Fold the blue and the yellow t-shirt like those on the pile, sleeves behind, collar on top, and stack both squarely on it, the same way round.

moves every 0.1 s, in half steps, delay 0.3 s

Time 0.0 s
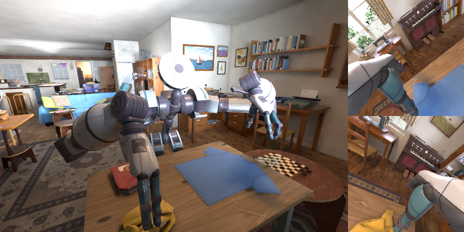C515 R480577331501600500532499405119t521486652i530630654m506630655e382577406 L598565420500600499468501595119t522514652i530370654m506370654e663561520

hold
R500496500 L500496500
R500486500e497482502 L500486500e497504492
R501474502e495466504 L500476500e493502487
R500462503e495454506 L498466501e492490489
R498456501e497450507 L500456503e493480490
R499446498e497444507 L498446501499500498500e492474489
R500442500e500442503 L500442500e491472484
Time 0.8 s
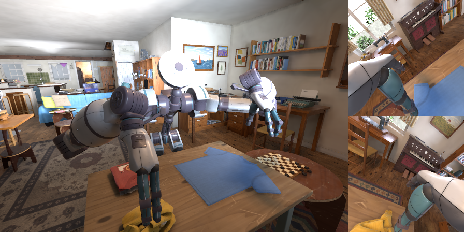C515 R480571331501600499532499405119t521486652i530630654m506630655e382571406 L598560420500600499468501595119t522514652i530370654m506370654e662560518

R500448500e498446504 L500448500e493470487
R500458500e498456504 L499460498e495470494
R500464500e499462506 L500464500e495474496
R500458500499500498500e499456506 L500458500e494470495
R500452500e499450506 L500454500e494466495
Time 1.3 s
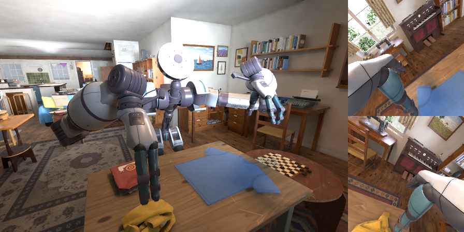C515 R480557331501600500532499405119t521486652i530630654m506630655e382556407 L598546420500600498468502595119t522514652i530370654m506370654e660552515

R500452500e499450506 L500454500e495464496
R500456500e501450504 L500456500e494464499
R500454500e499448506 L500452500e495462496
R500452500e501448504 L500452500e495462496
R500454500e501450504 L500454500e494464499
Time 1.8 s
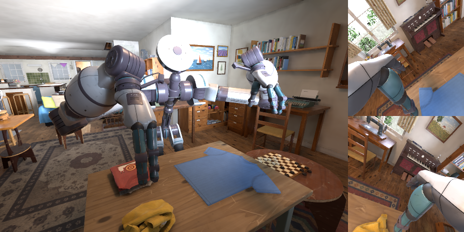C515 R480545331501600499532499405119t521486652i530630654m506630655e382543408 L598534420500600498468502595119t522514652i530370654m506370654e658543514

R500456500e499448506 L500454500e494464499
R500456500e497448507 L500456500e493464500
R500456500e499446508 L499456498e493464500
R500460500e499448508 L499460498e492464503
R500468500e497450510 L500468500e493468507
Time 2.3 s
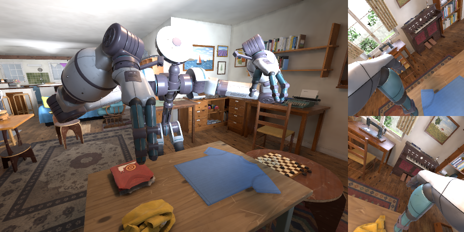C515 R480533331501600499532499405119t521486652i530630654m506630655e382529410 L598521420500600498468501595119t522514652i530370654m506370654e657533513

R500484500e497462510 L500482500e493480507
R500498500501500502500e499480506 L502494499e493498500
R500504497 L500502497501500502500
hold
hold
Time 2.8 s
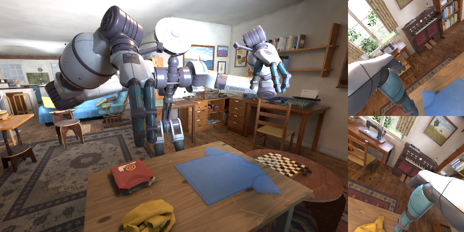C515 R480526331501600499532499405119t521486652i530630654m506630655e381518412 L598515420500600499468501595119t522514652i530370654m506370654e655527514

hold
hold
B497500500
B487500500
B474500500
